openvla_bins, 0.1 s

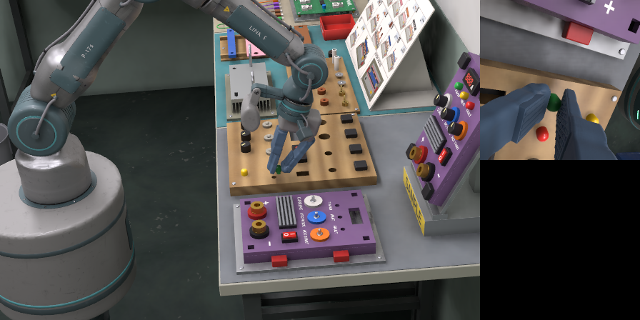R 78 14 1755, -25 82 51, -97 -19 -17, 12. Base. Camera 1827, -7 -84 -54

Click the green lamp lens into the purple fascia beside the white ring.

140 131 114 128 128 128 20 128 128 128
